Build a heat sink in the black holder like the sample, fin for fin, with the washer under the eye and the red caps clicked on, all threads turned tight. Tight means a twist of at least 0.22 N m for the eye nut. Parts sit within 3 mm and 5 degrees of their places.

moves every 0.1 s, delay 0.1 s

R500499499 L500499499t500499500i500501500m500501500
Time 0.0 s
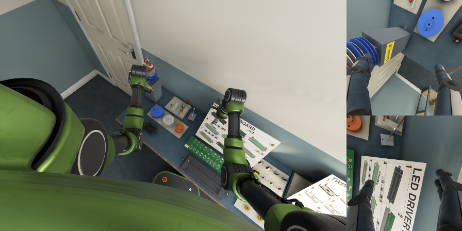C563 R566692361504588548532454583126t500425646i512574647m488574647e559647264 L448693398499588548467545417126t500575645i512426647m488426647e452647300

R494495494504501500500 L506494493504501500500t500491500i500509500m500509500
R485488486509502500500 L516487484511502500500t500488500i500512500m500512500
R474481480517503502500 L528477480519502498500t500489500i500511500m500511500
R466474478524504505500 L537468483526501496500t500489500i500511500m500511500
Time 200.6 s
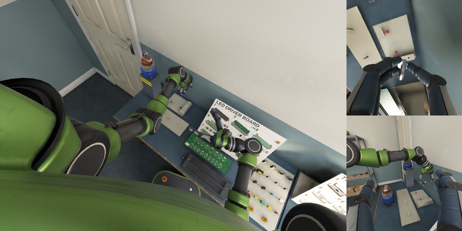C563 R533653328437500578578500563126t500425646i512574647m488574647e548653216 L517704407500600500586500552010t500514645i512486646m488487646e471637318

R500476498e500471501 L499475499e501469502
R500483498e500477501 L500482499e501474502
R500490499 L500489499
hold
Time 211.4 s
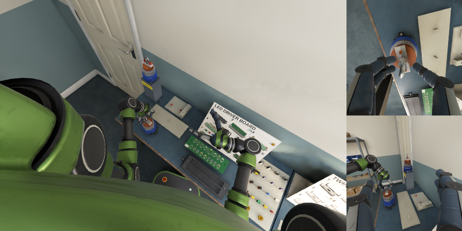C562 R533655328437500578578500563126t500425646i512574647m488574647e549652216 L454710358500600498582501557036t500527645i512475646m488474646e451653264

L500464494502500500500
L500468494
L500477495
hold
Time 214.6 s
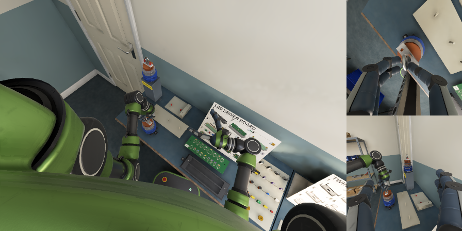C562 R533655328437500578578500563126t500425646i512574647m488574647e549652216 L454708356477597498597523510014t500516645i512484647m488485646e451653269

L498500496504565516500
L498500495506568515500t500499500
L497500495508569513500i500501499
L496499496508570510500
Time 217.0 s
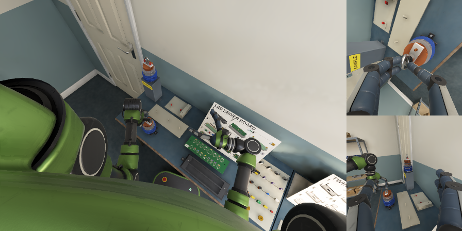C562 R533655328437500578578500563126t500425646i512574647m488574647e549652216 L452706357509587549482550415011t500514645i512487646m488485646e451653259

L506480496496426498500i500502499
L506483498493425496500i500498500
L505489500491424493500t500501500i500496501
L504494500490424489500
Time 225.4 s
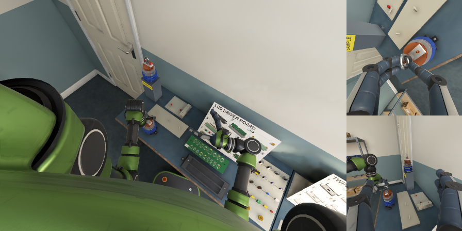C562 R533655328437500578578500563126t500425646i512574647m488574647e549652217 L451708357503587550495550413015t500516646i512484647m488485646e451653258

L498500502497544501500
L499499500498527501500
Lt500498499i500504498
hold
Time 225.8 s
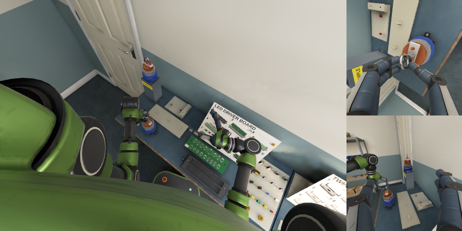C562 R533655328437500578578500563126t500425646i512574647m488574647e549652216 L451708358524588541456548424014t500516646i512484647m488485646e451653262

hold
hold
hold
L501500498501493500500
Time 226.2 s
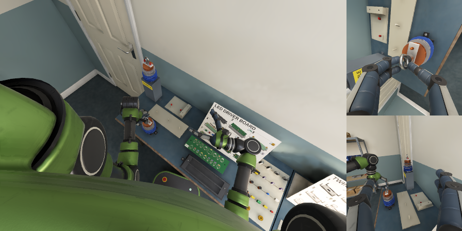C562 R533655328437500578578500563126t500425646i512574647m488574647e549652216 L451708357525588540454547425013t500515645i512484647m488485646e451653262

L501499497502484500500t500499500i500505499
L502496495503466499500
L503492494503451499500
L505486494502437499500t500501500
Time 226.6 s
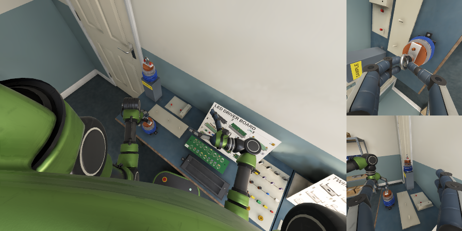C562 R533655328437500578578500563126t500425646i512574647m488574647e549652216 L451707357516587546470549418012t500515645i512486646m488485646e451653260

L505481494499430499500i500502499
L506480496496426498500
L506483498493425496500i500498500
L505489499490424493500i500497501
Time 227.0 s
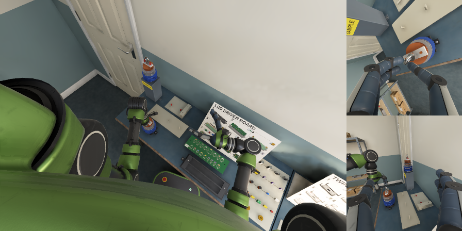C562 R533655328437500578578500563126t500425646i512574647m488574647e549652217 L452702357483587545532548419012t500516645i512489645m488485646e450653260

L504494500490424489500i500497501
L503497501490424485500
L503498501493424482500
L502498501496424480500
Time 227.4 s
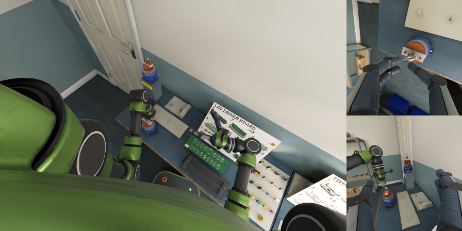C562 R533655328437500578578500563126t500425646i512574647m488574647e549652216 L453700356468594515586535464013t500516645i512486646m488485646e451653268

L502498501500423480500
L501498501504424481500
L501499500507424483500
L501499500509426486500
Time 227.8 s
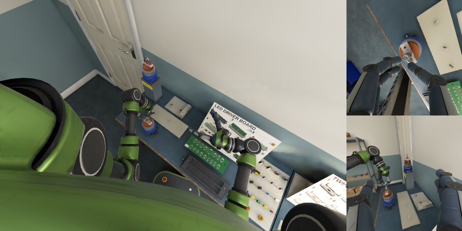C562 R533655328437500578578500563126t500425646i512574647m488574647e549652216 L454700357485599494590516540013t500516645i512486646m488485646e451653268

L501500500510430490500
L501504501508443494500
L501510501506458497500
L501518500504475499500
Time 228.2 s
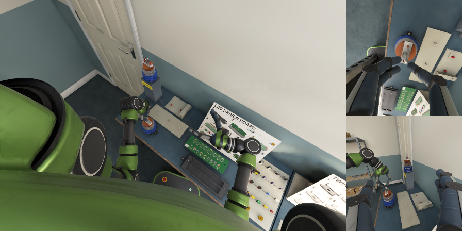C562 R533655328437500578578500563126t500425646i512574647m488574647e549652216 L454701357499600497543503590013t500516645i512486646m488485646e451653258

L500522499
L500519499501502500500
L500512499499516501500
L499506498497534502500
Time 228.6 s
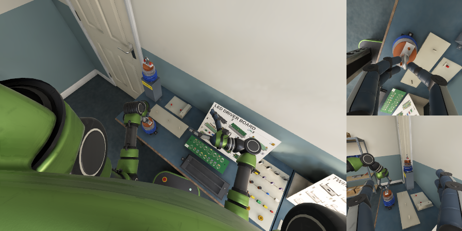C562 R533655328437500578578500563126t500425646i512574647m488574647e549652216 L455707357500600499531501595013t500516645i512486646m488485646e451653255

L500502498495550504500
L499500497493563507500
L500499498492571510500
L500500497492574513500
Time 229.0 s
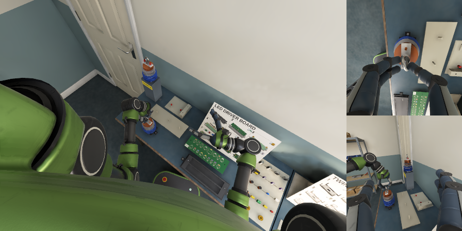C562 R533655328437500578578500563126t500425646i512574647m488574647e549652216 L454708357492600495573509568014t500517645i512485647m488485646e451653260

L500500497494575516500t500499500
L500500496497575518500
L499499496500575519500
L498499495504575518500
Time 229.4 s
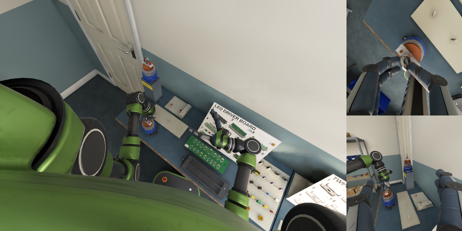C562 R533655328437500578578500563126t500425646i512574647m488574647e549652216 L453708356473596503596527496015t500517646i512484647m488485646e451653268

L497499495506575516500
L496499496508576513500t500498500
L495499497509576509500i500502499
L494499498508576506500
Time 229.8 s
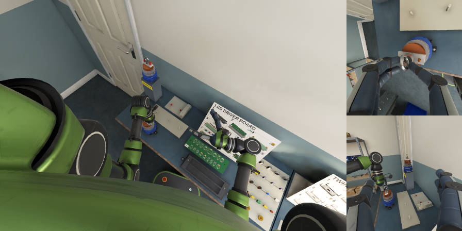C562 R533655328437500578578500563126t500425646i512574647m488574647e549652216 L452708356471590533560544433015t500517646i512484647m488485646e450653264

L494499500506575503500
L494499501502574502500t500498499
L495500503499571501500t500497499
L496500503497559501500i500503499
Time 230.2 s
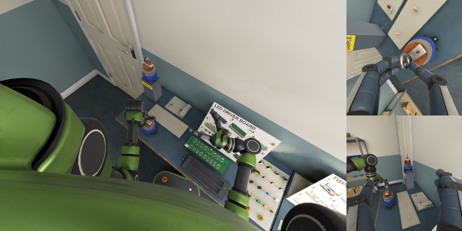C562 R533655328437500578578500563126t500425646i512574647m488574647e549652217 L451708357503587550495550414015t500517646i512484647m488485646e451653258

L498500502497544501500
L499499501498527501500
Li500504499
hold
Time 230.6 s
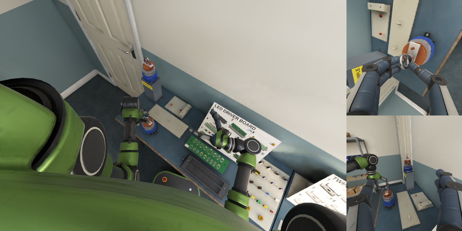C562 R533655328437500578578500563126t500425646i512574647m488574647e549652216 L451708358524588541456547424015t500516646i512484647m488485646e451653262

L500499498500502501500
Li500505499
hold
L501500498500499500500
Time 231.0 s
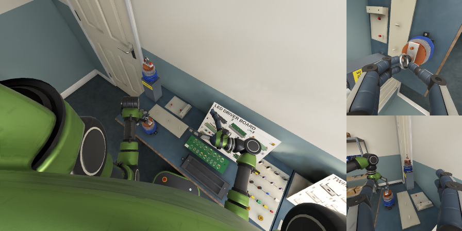C562 R533655328437500578578500563126t500425646i512574647m488574647e549652216 L451708358525588540453547425014t500516646i512483647m488485646e451653262

L501500497501493499500i500506498
L501500496502484499500
L502496495503467499500
L503492494503451499500
